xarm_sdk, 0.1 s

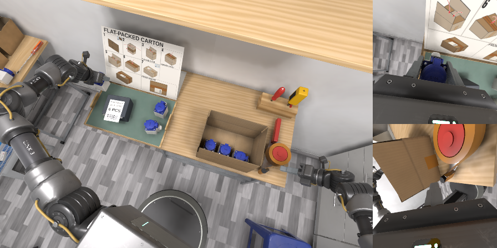R 575 -294 128, -9 76 -64, 7 -64 -77, 0. L 534 676 129, 44 9 -89, 20 -98 0, 54. Base. Camera 256 17 1046, 29 17 -94, 51 -86 1
right.set_servo_cartesian([575.0, -294.1, 128.3, -129.9, 0.3, 6.4])
right.set_gripper_position(0)
left.set_servo_cartesian([533.6, 676.1, 129.4, 179.9, -26.8, 11.7])
left.set_gripper_position(421)
base.move(0.0, 0.0, 0.0)

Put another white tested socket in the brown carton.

right.set_servo_cartesian([575.0, -294.4, 128.2, -129.8, 0.5, 6.3])
right.set_gripper_position(3)
left.set_servo_cartesian([540.0, 658.0, 139.7, 179.5, -26.6, 11.6])
left.set_gripper_position(343)
base.move(-0.2, 0.0, 0.0)
